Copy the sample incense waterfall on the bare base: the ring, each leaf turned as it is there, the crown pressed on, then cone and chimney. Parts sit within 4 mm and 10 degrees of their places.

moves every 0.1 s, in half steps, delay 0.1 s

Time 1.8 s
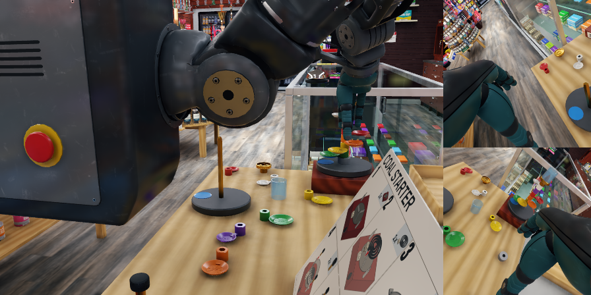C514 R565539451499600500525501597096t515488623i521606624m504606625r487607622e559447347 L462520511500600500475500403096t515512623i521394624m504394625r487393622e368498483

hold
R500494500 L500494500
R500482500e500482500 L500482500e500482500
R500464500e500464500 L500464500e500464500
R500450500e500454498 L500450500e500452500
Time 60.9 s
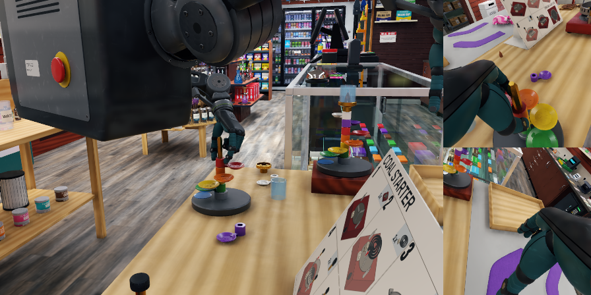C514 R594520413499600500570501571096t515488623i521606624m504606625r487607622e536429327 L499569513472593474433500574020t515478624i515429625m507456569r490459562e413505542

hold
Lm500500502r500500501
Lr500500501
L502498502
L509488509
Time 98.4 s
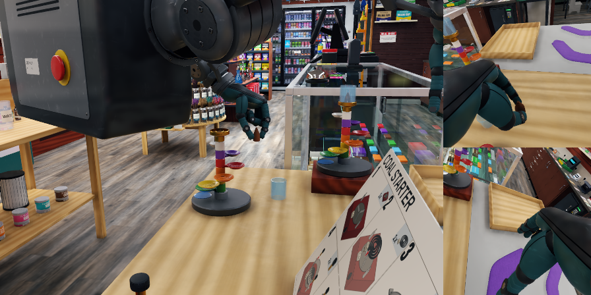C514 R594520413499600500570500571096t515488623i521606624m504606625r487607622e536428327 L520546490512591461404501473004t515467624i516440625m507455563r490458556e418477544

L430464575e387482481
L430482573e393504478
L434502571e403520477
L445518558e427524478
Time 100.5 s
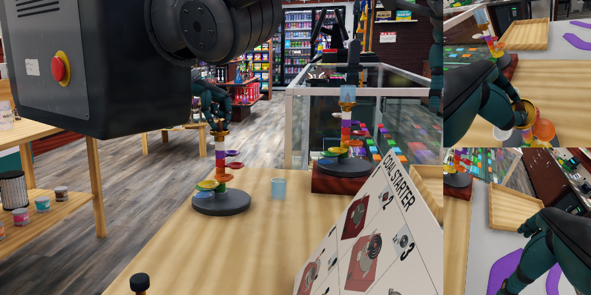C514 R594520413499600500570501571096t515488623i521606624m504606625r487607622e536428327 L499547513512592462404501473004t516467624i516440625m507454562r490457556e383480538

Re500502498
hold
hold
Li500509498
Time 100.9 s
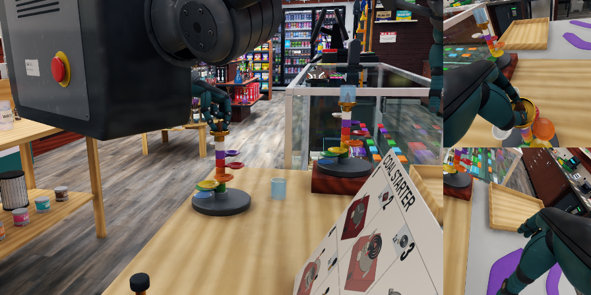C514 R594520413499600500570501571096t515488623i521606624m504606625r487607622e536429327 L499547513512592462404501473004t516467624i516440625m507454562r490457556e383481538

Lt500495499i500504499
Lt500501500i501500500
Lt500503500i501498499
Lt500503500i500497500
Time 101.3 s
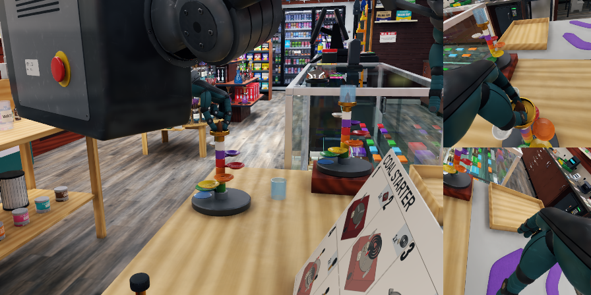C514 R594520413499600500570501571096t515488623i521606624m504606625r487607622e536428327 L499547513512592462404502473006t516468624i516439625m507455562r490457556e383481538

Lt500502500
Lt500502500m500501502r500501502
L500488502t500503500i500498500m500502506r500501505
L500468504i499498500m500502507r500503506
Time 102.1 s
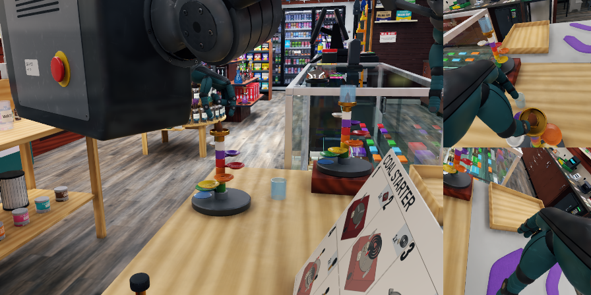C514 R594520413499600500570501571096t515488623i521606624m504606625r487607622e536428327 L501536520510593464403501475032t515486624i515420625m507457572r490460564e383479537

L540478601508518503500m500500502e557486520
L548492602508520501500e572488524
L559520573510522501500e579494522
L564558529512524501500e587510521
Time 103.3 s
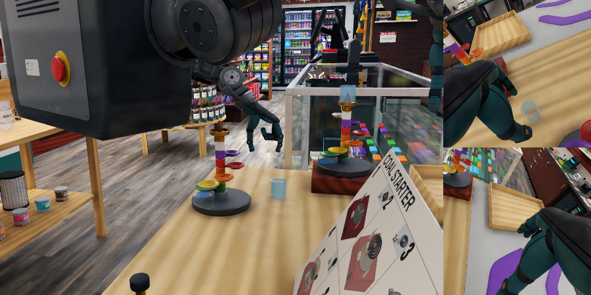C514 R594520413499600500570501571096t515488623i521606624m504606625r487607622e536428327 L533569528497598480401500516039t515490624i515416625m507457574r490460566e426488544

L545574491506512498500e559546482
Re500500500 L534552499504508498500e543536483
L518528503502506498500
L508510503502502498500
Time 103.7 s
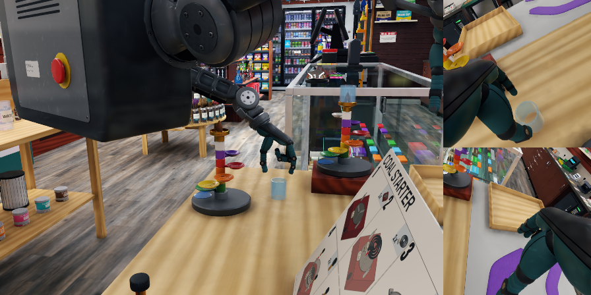C514 R594520413499600500570501571096t515488623i521606624m504606625r487607622e536429327 L541583526496599484403500524039t515490624i515416625m507457574r490460566e439498540

hold
hold
L498502500
L498512500
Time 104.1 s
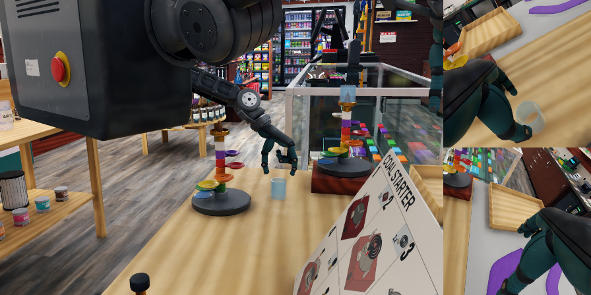C514 R594520413499600500570501571096t515488623i521606624m504606625r487607622e536429327 L542583526496599484403500524039t515490624i515416625m507457574r490460566e440499539

L496524498t500499500i500501500
L498532494
L498532494
L498530494
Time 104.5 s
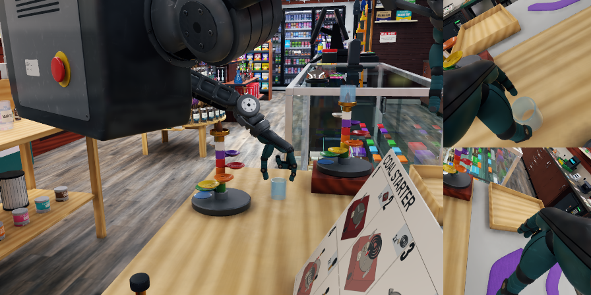C514 R594520413499600500570501571096t515488623i521606624m504606625r487607622e536429327 L541589526496599484403500524038t515490624i515416625m507457574r490460566e440501539

L498522496
L500512498
L500504500
hold
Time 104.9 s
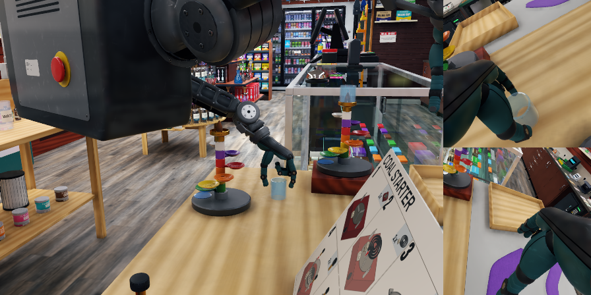C514 R594520413499600500570501571096t515488623i521606624m504606625r487607622e536429327 L541592525496599484403500524038t515489624i515417625m507457574r490460566e441504538

Lt500494500i500507500
Lt500488500i500513500
Lt500488500
Lt500498500i500502500m500500499
Lt501495499i501505499m500500497r500500497
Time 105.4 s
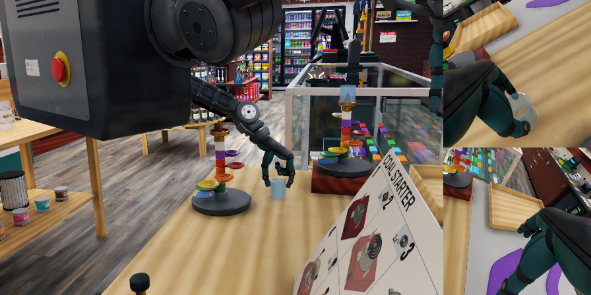C514 R594520413499600500570501571096t515488623i521606624m504606625r487607622e536429327 L541593525496599484403500524026t515482624i515425625m507457574r490460566e441504538

hold
L500498500t501493499i501507499m500500497r500500497
L500482500m500500497r500500497
L498462500m500500497e493472510
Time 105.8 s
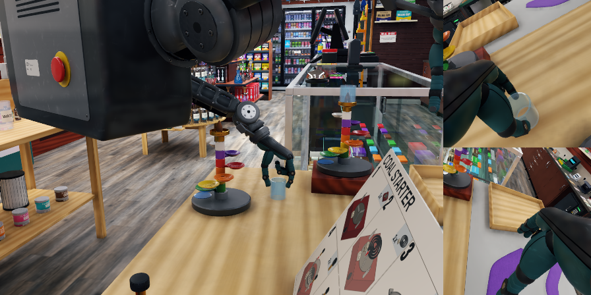C514 R594520413499600500570501571096t515488623i521606624m504606625r487607622e536429327 L541592525496599484403500524026t515482624i515425625m507457571r490460563e441504538

L492436499498500500500m500500497r500500497e483454515
L484416497496500502500e475446516
L476400496494500502500t500493499m500500497r500499498e461444517
L468396494492500501500e451446516
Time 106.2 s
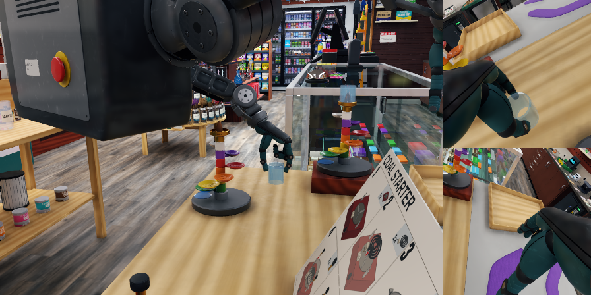C514 R594520413499600500570500571096t515488623i521606624m504606625r487607622e536429327 L539578524496598483403500524026t515482624i515425625m507457567r490460559e437496541

L463396491492500503500e449446514
L463396491492500503500m500499499r500499499e449452510
L465398491492500503500e449458506
Re500498502 L464396493492500501500e452458502
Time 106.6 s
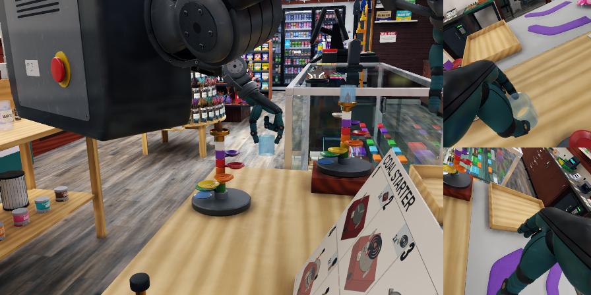C514 R594520413499600500570500571096t515488623i521606624m504606625r487607622e536429327 L531556522495597477403501524026t515482624i515425625m507456565r490458558e427485544

L463398491492502501500e452462500
L459400491492502503500e450468498
L449404488492500503500e444468496
L437418485492500503500
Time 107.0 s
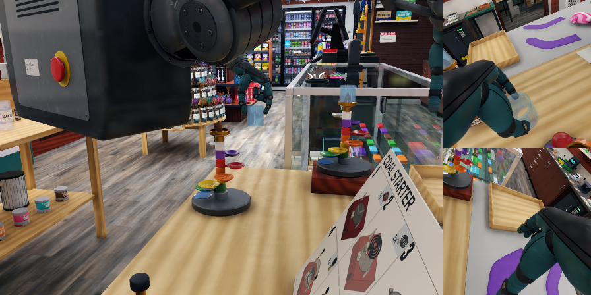C514 R594520413499600500570500571096t515488623i521606624m504606625r487607622e536428327 L522532520494596472403501524026t515482624i515425625m507456565r490458558e413475544

L417448480492500503500
L407480477492500503500
L417518480492500501500
L439546485
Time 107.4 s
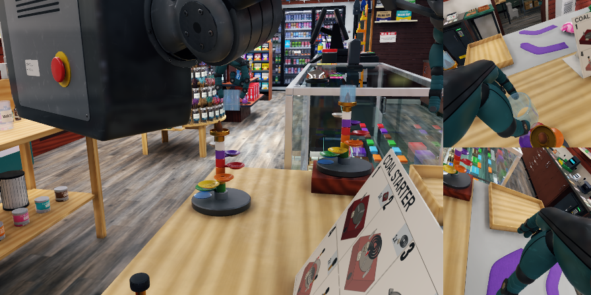C514 R594520413499600500570500571096t515488623i521606624m504606625r487607622e536429327 L506526516493594467403501524026t515482624i515425625m507456565r490458558e400475542

L466554493
L486544497498502502500e494510500
L498524500e504502502
Re500502498 Le504496500
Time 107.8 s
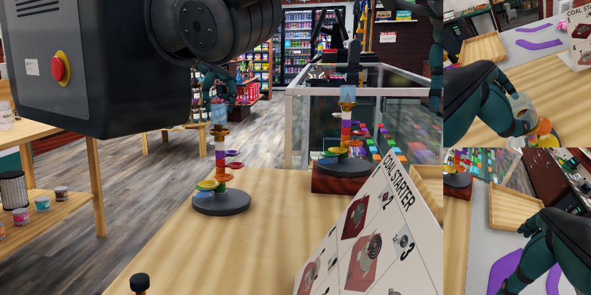C514 R594520413499600500570501571096t515488623i521606624m504606625r487607622e536427328 L500536515492593465403501524026t515482624i515425625m507456565r490458558e392479541

hold
hold
L500500500
hold
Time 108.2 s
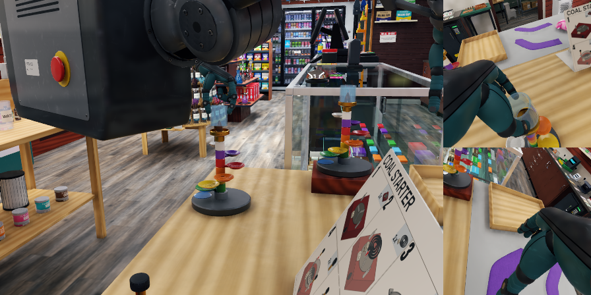C514 R594520413499600500570501571096t515488623i521606624m504606625r487607622e536429327 L500536515492593465403501524026t515482624i515425625m507456565r490458558e392479541

L502504502
L502506502498500500500
L502508500
L500508500
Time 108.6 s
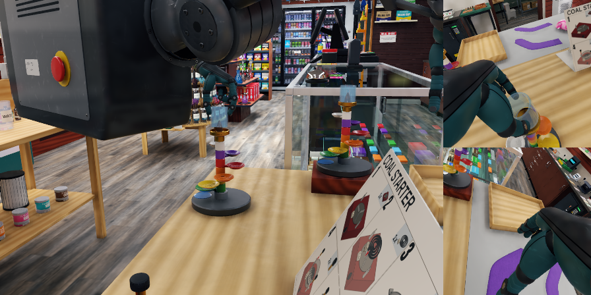C514 R594520413499600500570501571096t515488623i521606624m504606625r487607622e536428327 L500537515492593464403501525026t515482624i515425625m507456565r490458558e393479541

L500508500
L500508502
L500508502502500500500
L500506502506500498500
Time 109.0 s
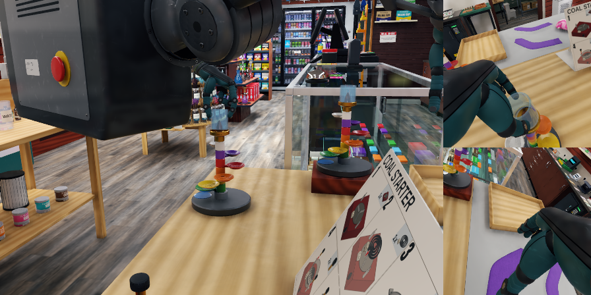C514 R594520413499600500570501571096t515488623i521606624m504606625r487607622e536428327 L500538515492593464403501524026t515482624i515425625m507456565r490458558e393480541

L500502498512500497500
L499500492518500495500
L497502490521500494500
L497504490518500495500
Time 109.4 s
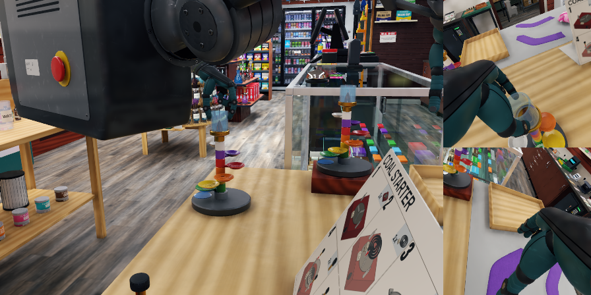C514 R594520413499600500570501571096t515488623i521606624m504606625r487607622e536428327 L500539514494596474403501525026t515482624i515425625m507456565r490458558e392479541

L497506490514500497500
L500502494508500499500
L500500498
hold
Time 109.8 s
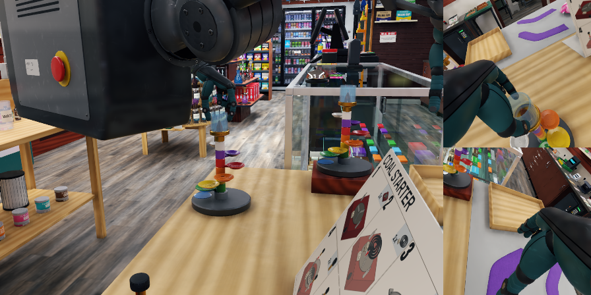C514 R594520413499600500570501571096t515488623i521606624m504606625r487607622e536428327 L500540513496598482403501524026t515482624i515425625m507456565r490458558e391478540

hold
Lt500497500i500504500
Lt499500500i500501500
Lt500502500i500498500
Lt500504500i500496500
Lt500506500i500494500m500500502r500501502
Li500495500m500501505r500501505
Lt500503500m500500506r500501505
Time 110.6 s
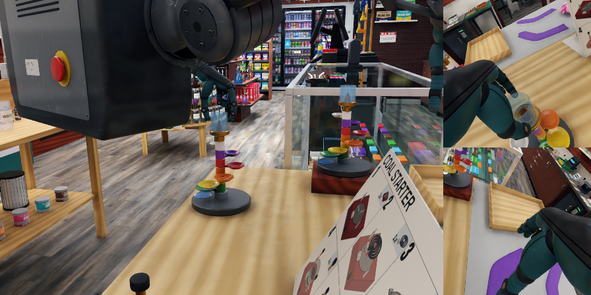C514 R594520413499600500570501571096t515488623i521606624m504606625r487607622e536428327 L499540513496598482403501524034t515487624i515420625m507456566r490459559e391478540

Lm500500506r500501505
L500492500m500500504
L500478502m500500503r500500502
L502460496r500500501
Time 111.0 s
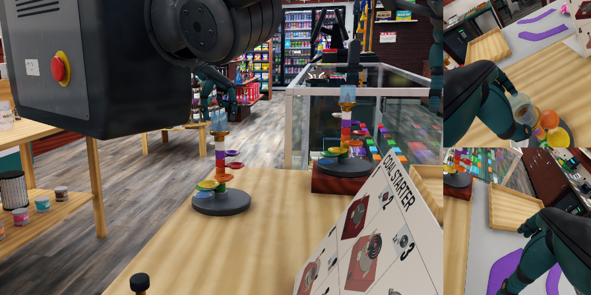C514 R594520413499600500570501571096t515488623i521606624m504606625r487607622e536428327 L499539513496598482403501525037t515489624i515418625m507456573r490460565e391478540

L505444482r500500501
L509444457e510474501
L515460429e526468504
L517476409
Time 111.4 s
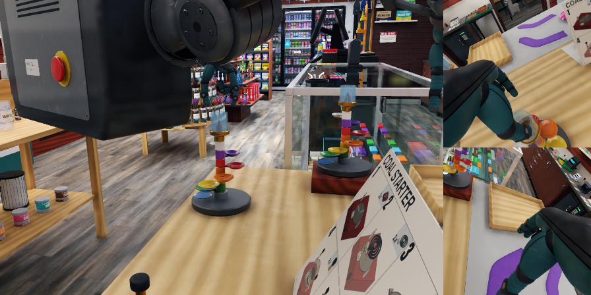C514 R594520413499600500570501571096t515488623i521606624m504606625r487607622e536428327 L501529507496598482403501524037t515489624i515418625m507456574r490460566e391475540

L519480403
L517482407
L514484415
L511486431e546468499
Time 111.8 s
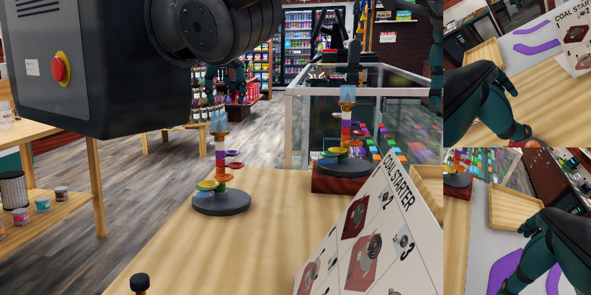C514 R594520413499600500570501571096t515488623i521606624m504606625r487607622e536428327 L505524486496598482403501525037t515489624i515418625m507456574r490460566e403468542

L510490451
L506494472
L503498488
hold
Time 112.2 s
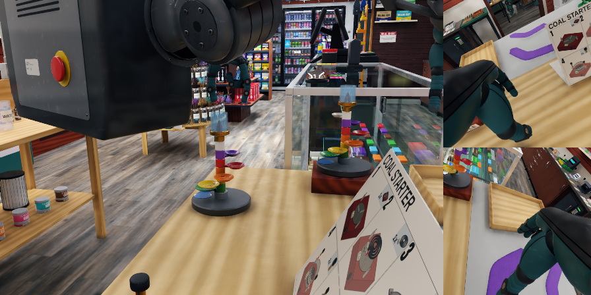C514 R594520413499600500570501571096t515488623i521606624m504606625r487607622e536428327 L506523478496598482403501525037t515489624i515418625m507456574r490460566e409464541

hold
hold
hold
hold
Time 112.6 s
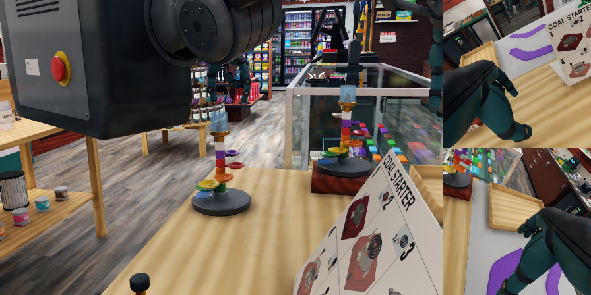C514 R594520413499600500570501571096t515488623i521606624m504606625r487607622e536428327 L506523478496598482403501525037t515489624i515418625m507456574r490460566e409464541

hold
hold
hold
hold
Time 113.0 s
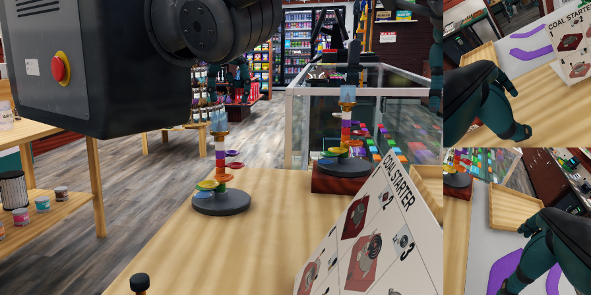C514 R594520413499600500570501571096t515488623i521606624m504606625r487607622e536428327 L506523478496598482403501525037t515489624i515418625m507456574r490460566e409464541

done
